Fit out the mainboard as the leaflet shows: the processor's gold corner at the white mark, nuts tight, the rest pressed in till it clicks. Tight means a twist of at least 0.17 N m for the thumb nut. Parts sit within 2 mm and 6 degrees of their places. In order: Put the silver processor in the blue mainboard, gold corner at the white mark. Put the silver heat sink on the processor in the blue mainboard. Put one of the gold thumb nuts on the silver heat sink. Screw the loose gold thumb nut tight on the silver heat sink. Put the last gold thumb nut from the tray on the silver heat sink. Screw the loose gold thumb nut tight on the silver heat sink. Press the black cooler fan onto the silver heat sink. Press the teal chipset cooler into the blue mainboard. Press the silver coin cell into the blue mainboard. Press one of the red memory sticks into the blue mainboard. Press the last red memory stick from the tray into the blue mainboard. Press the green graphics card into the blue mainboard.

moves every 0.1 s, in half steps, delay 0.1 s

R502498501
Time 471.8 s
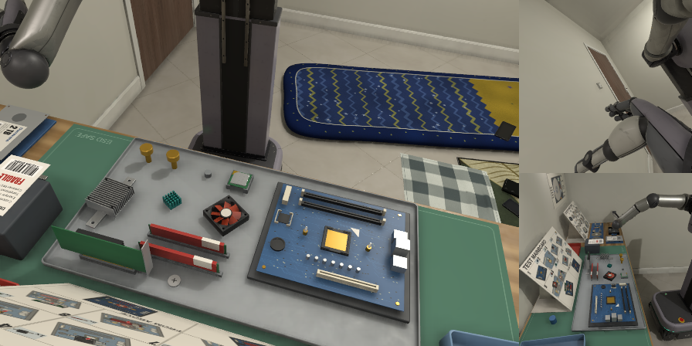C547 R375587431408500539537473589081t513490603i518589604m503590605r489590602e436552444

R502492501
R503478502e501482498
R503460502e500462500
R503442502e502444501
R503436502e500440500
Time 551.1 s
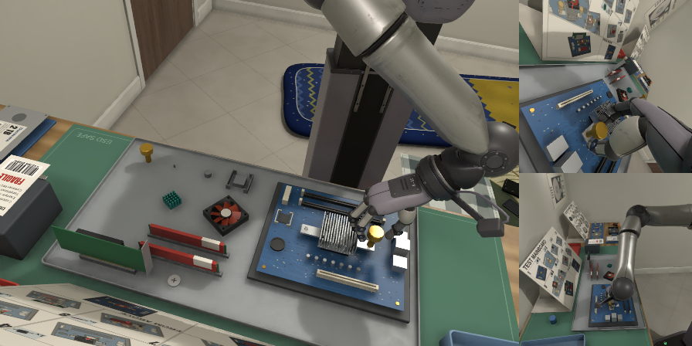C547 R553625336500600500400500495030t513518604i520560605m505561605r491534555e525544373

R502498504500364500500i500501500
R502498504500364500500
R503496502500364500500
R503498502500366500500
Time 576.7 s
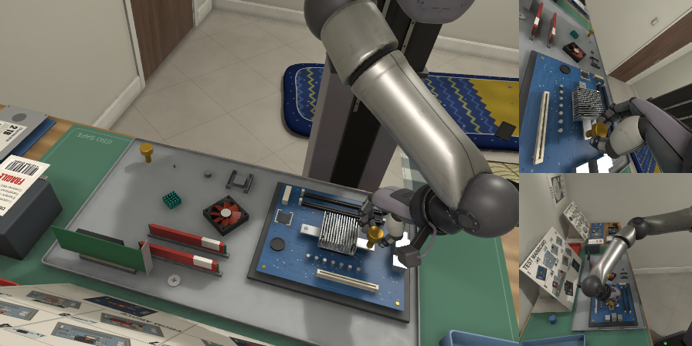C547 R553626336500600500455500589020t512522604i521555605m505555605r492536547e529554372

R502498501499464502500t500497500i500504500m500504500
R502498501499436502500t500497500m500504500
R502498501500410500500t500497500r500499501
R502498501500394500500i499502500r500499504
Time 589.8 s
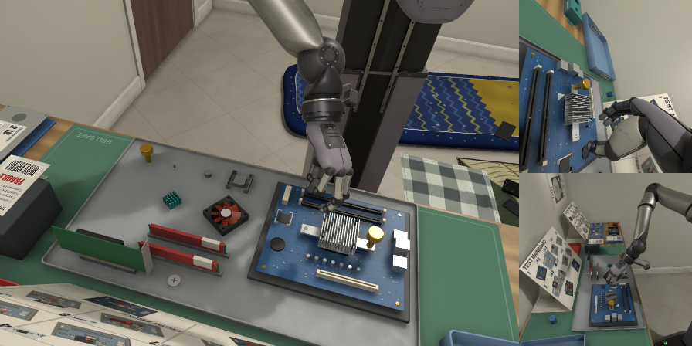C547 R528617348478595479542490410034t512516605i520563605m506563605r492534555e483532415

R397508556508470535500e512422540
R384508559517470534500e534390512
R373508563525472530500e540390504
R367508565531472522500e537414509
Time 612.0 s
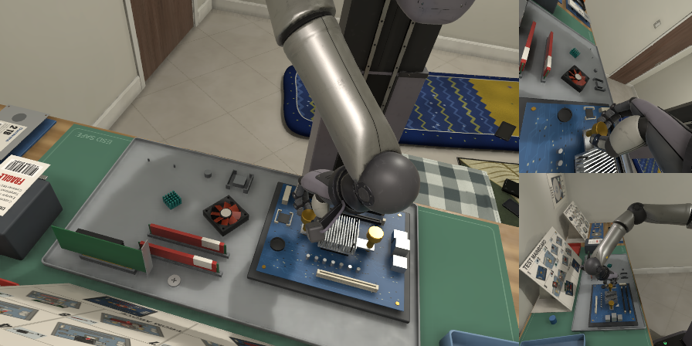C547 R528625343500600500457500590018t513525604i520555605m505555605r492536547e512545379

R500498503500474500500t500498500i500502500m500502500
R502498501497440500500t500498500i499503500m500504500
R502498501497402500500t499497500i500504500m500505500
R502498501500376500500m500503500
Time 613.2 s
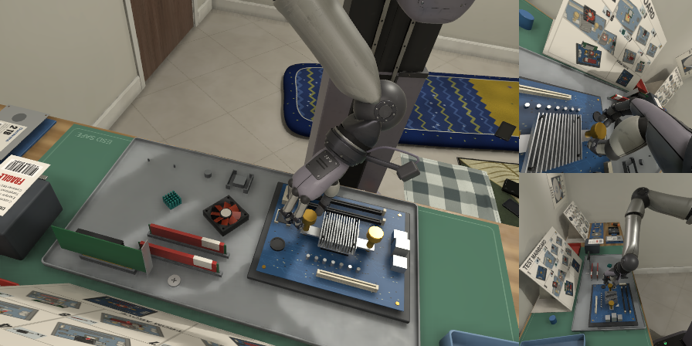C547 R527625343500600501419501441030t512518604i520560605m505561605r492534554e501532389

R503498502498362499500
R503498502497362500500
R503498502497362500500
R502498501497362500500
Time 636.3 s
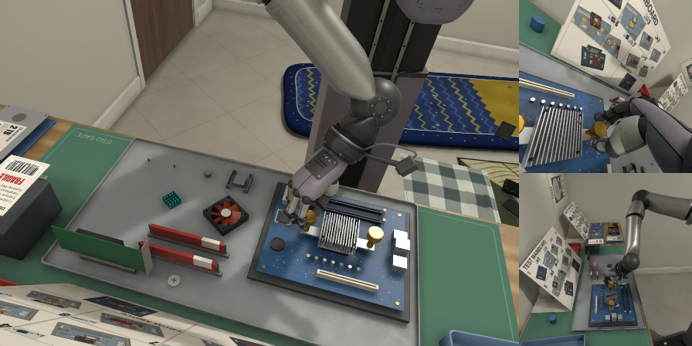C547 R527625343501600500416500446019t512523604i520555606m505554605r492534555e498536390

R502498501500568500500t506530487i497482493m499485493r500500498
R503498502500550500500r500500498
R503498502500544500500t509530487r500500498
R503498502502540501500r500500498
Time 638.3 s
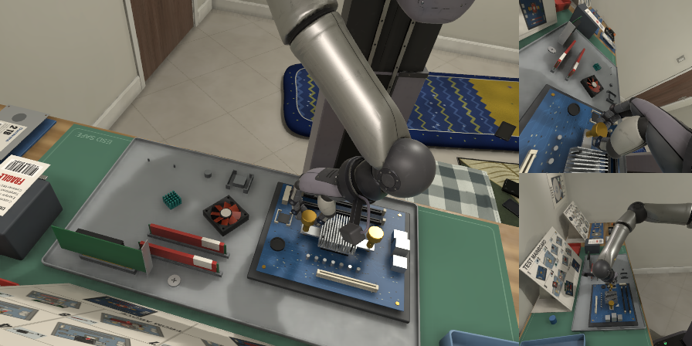C547 R527626343500600500428500569016t508525604i520553605m505554605r492536547e511545380

R500498500500542500500
R500498500499542502500
R500498500499540502500t515531485m499485493
R500498500499528502500
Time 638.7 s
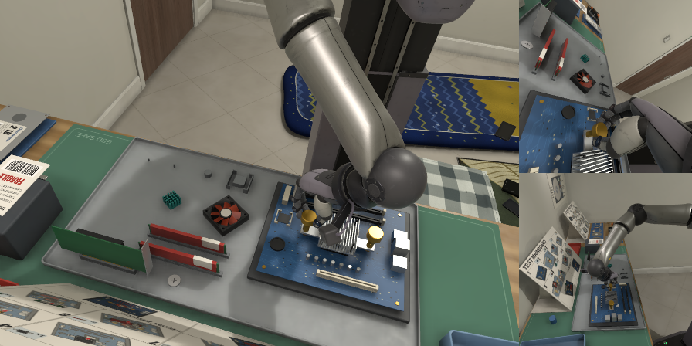C547 R527626343500600501446500584016t508525604i520553605m505554605r492536547e511546380

hold
hold
hold
R499498502t512524491i498486495m501489495
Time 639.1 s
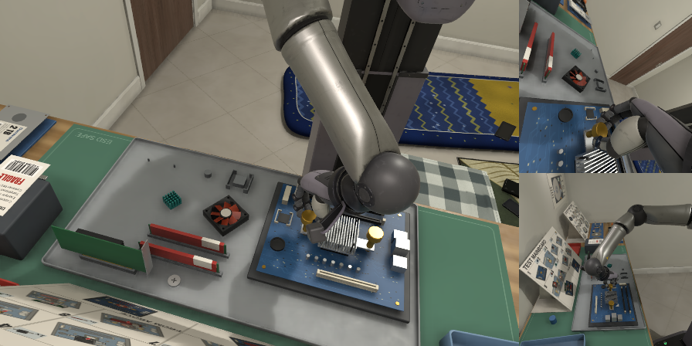C547 R527626342500600500456500590016t508525604i520553606m504554605r492536547e511547380

Rt505508498i499495499m500496499
Rt500499500i500501500m500501500
Rt500498500i499502500m499502500
Rt501497500i499504500m500503500
Rt501497500i500505500m500504500
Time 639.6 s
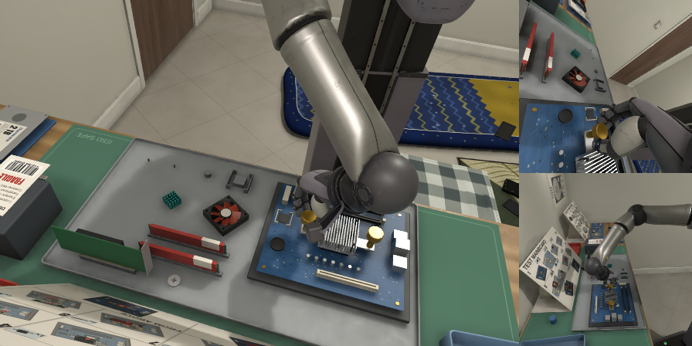C547 R527625342500600500456500590021t507522604i520555606m503556605r492536547e511547380

Rt504494500i500506500m501506500r500499504
Rt504496501m501504500
Rm501501500r500500505
Rt502500501r500499505
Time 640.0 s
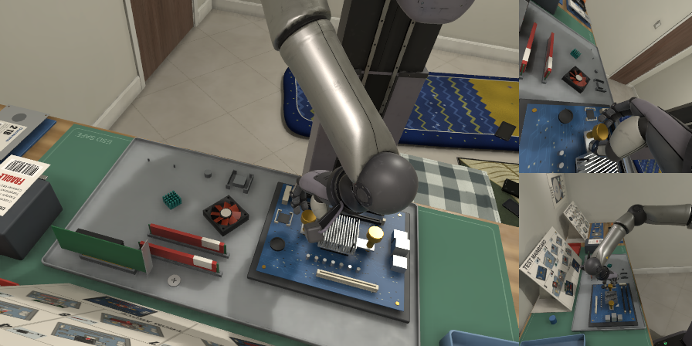C547 R527626342500600500456500590031t510517604i520561606m504561605r492535550e511547380

Rt502501500m501499500
Rr500499503
hold
hold
R502498501500458500500e494496501
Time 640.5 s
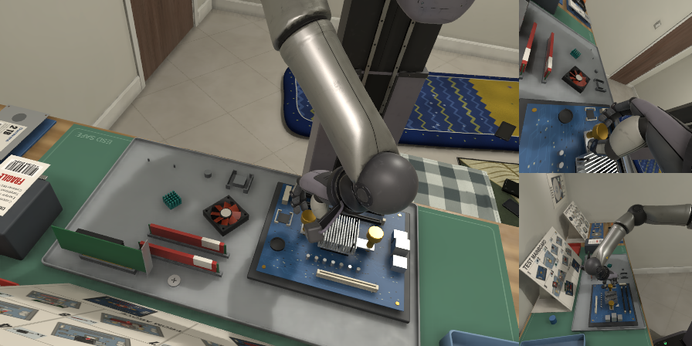C547 R527626342500600500456500590030t512518605i520561606m505560605r492534555e511547380

R502498501500416500500
R502498501500382500500
R502494501500378500500
R500480503497406500500
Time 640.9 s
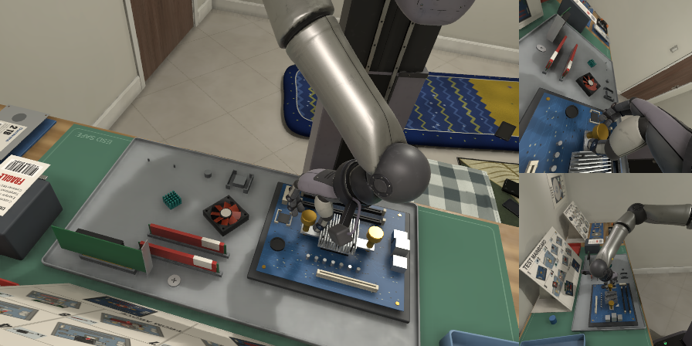C547 R527626342500600500427500569030t513518605i520561606m505560605r492534555e510545380

R496464505493438502500
R489458507485464506500
R484462510475474509500
R479468514470476512500
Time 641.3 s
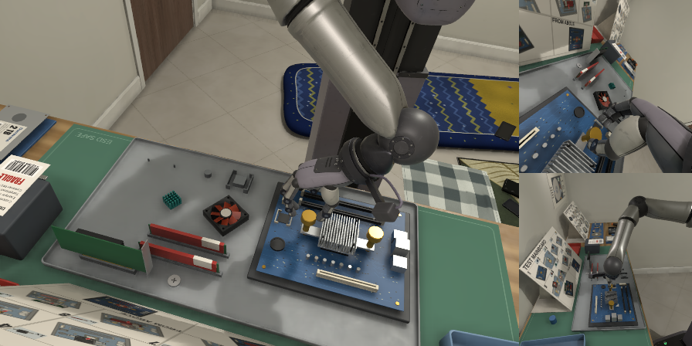C547 R526621343499600496405500530030t513518605i520561606m505560605r492534555e506539384

R472472516466474514500t500496500i500503500m500504500
R471474518466472517500t500488500i500512500m500513500
R469478516467472520500t500480500i500520500m500520500
R469482516470470522500m500517500e468500534
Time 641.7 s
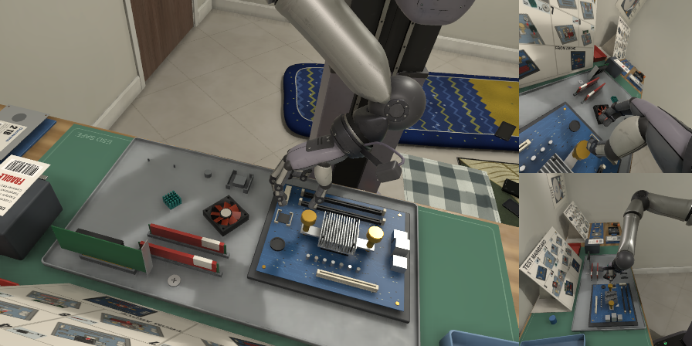C547 R521617344494597478401497516038t513514605i520565606m505565605r492534555e499535390

R466486517475468526500i500510499e470502532
R462486516482466526500e470504535
R459490516489464527500t500498500
R456504516497464526500
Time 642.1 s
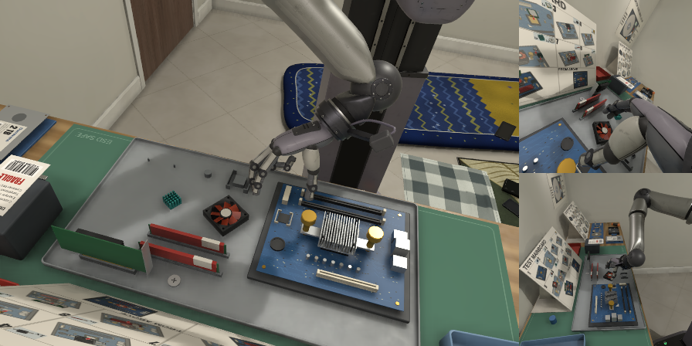C547 R515614346487591462401485499071t513498605i520581605m506581605r492534555e494535396

R455520518507462523500
R455532515518462519500
R457536512524464514500
R459536511529466508500
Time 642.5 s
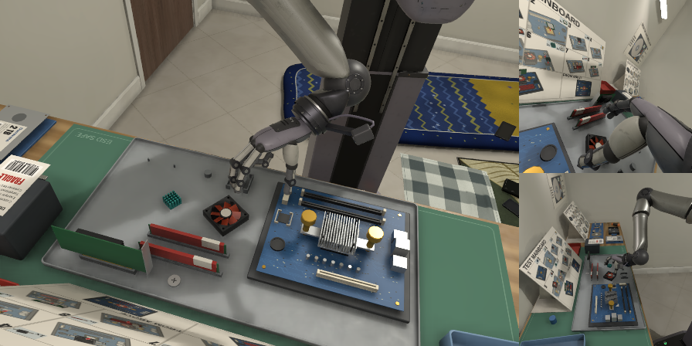C547 R508616349483590460406473477072t512497605i520582605m506581605r492534555e489535402

R461534510533468503500
R463534509535468497500
R465532508536470493500
R468532505536472490500
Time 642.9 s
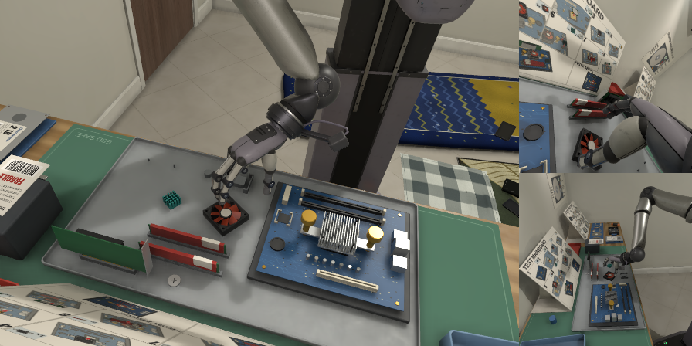C547 R501622351487596474414476455072t512497605i520582605m506581605r492534555e486534408

R471530505534474489500
R475528503530478488500
R479526504524482489500e493500515
R486526502516486490500
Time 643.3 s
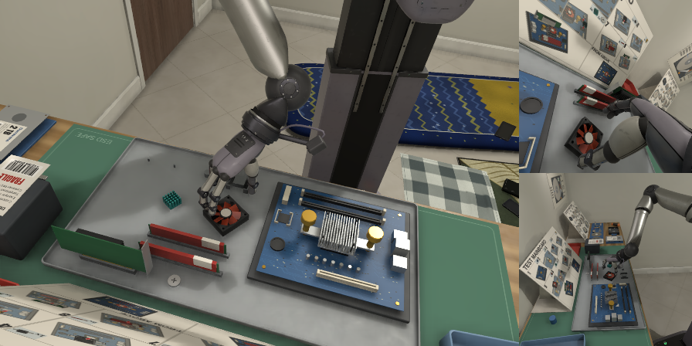C547 R496628352495600492421492439072t512497605i520582605m506581605r492534555e484533413

R492526504509492495500
R499520502505496497500
hold
hold
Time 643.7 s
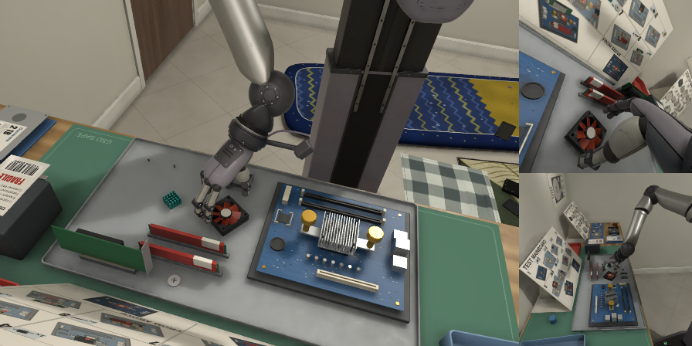C547 R494632353500600500425500434072t512497605i520582605m506581605r492534555e484534413

R500498500
hold
hold
hold
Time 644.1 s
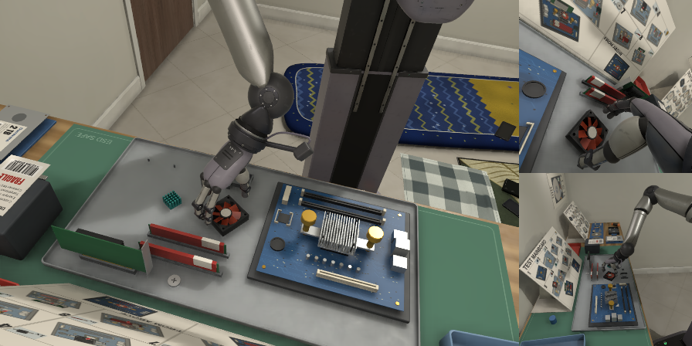C547 R494633353500600500425501434072t512497605i520582605m506581605r492534555e484534413

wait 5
R501506498
R503514500
R503522500
R503524500
R503522500
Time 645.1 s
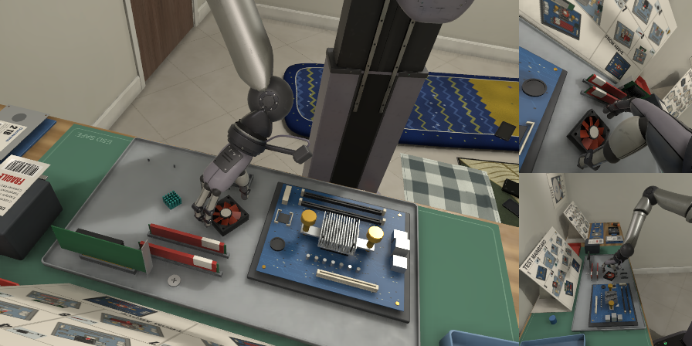C547 R494635353500600500425500434072t512497605i520582605m506581605r492534555e484535411

R503516500499500502500
R503510500
hold
hold
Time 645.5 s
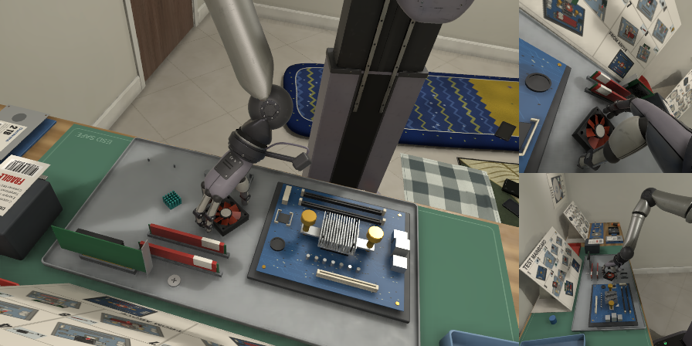C547 R494638352500600500425500434072t512497605i520582605m506581605r492534555e485536409

hold
Rt500503500i500495500m500496500
Rt500511500i500487500m500488500
Rt500511500
Rt500510500i500495500m500495500
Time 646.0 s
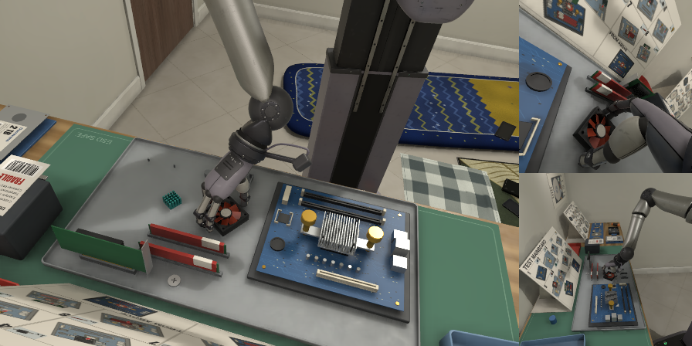C547 R494638352500600500425500434064t513500605i520577605m505577605r492534555e485536408

Rt500499500
Rt500503500i500498500m500498499
Rt501508500i500494500m500495499r500500498
Rt501511500i500493500m500494499
Rr500500497
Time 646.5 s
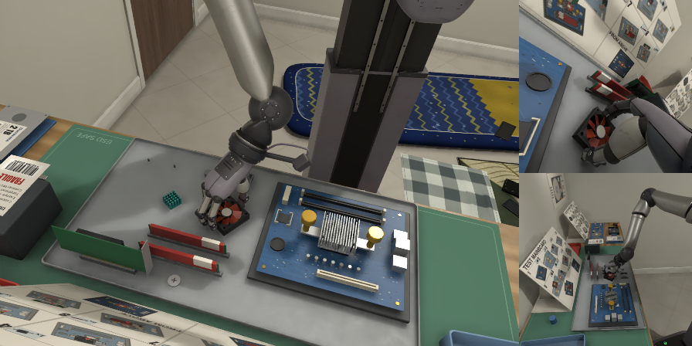C547 R494638353500600500425500434055t513505605i520571605m506572605r492534554e485536408

R502496501t500512500m500494500
R502494501i499494500r500500498
R500486500r500500498
R500478500r500500498
R500470500
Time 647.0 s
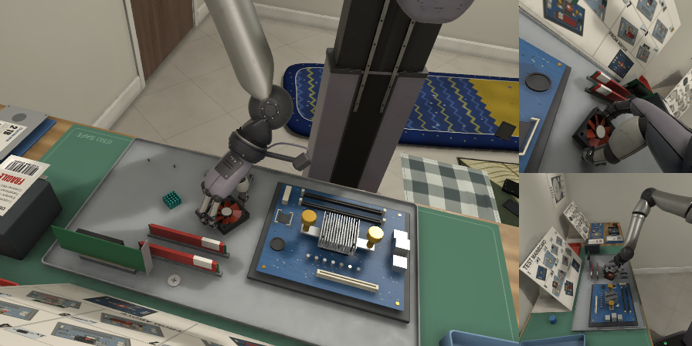C547 R494638353500600500425500434054t512505605i520571605m506571606r492534551e485536409

R502470501r500500498
R502476501
hold
R503494500r500501498
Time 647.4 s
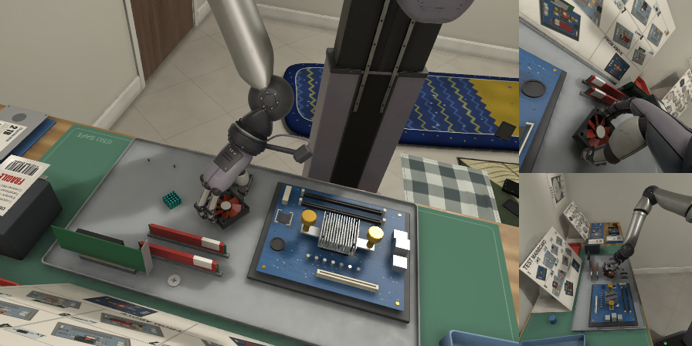C547 R494633353500600500425500434054t512505605i520571605m506571606r492534549e484534412

hold
hold
R514482498500496500500
R529464492500490500500t501512500r499501499
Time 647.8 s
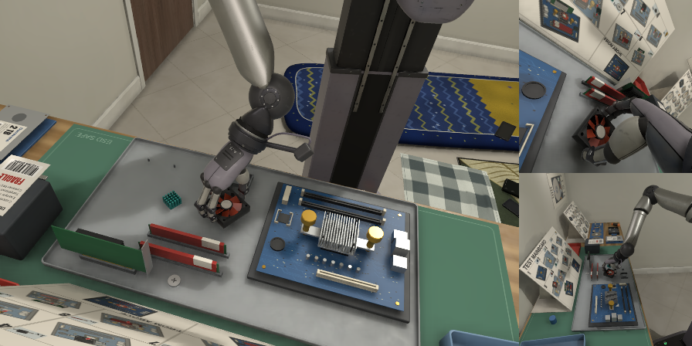C547 R494633352500600500425500434054t512505605i520571605m506571606r492535547e484534412

R554442487500482500500e503474505
R575430480500474500500e510462500
R594420475500468500500e517456491
R605420471502464501500e525452479
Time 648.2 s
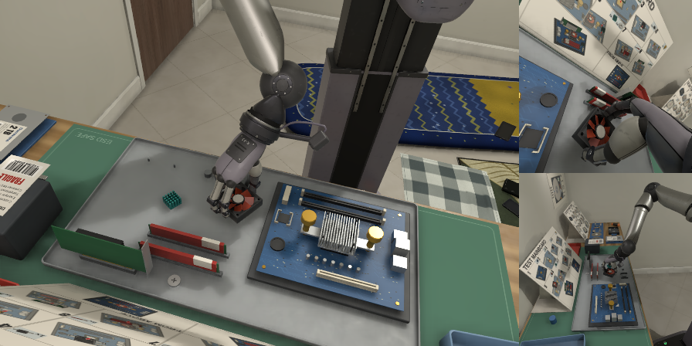C547 R500625351500600500431500428054t513505605i520571605m506571606r491536547e485530413

R616438467502460501500e535456459
R624464466502456501500
R627490465500456500500
R624506466500456500500
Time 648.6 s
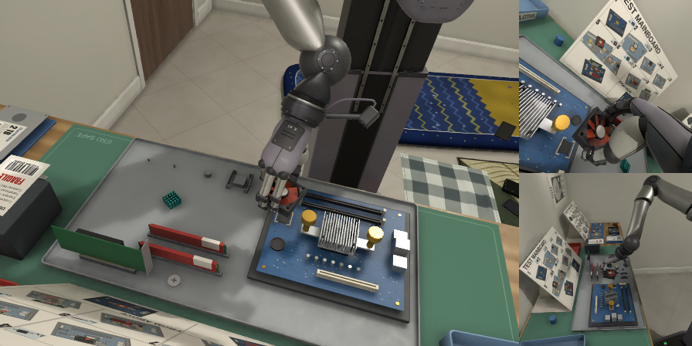C547 R518615345499600500448500415054t513505605i520571605m506571606r491536547e490522407

R606522472500462500500
R586534479500470500500
R557540486498480499500
R533538493
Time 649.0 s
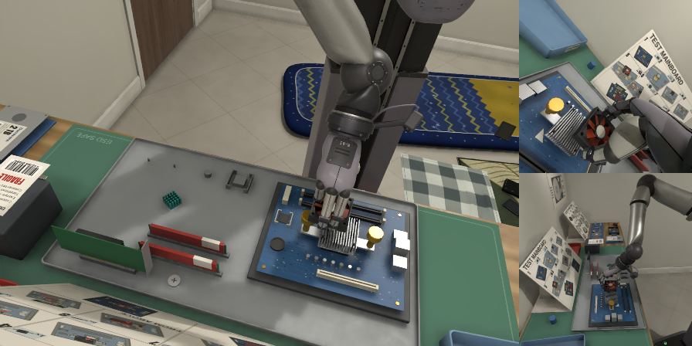C547 R536617340498600500468500405054t513505605i520571605m506571606r491536547e500521394

R515524497
R507512501500498500500
hold
hold
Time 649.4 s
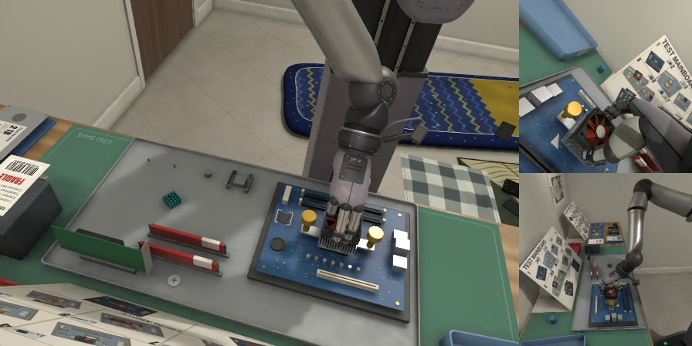C547 R540623339499600500473500404054t513505605i520571605m506571606r491536547e503525390

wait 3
R502500501
R500502503
R500504503
R502506501
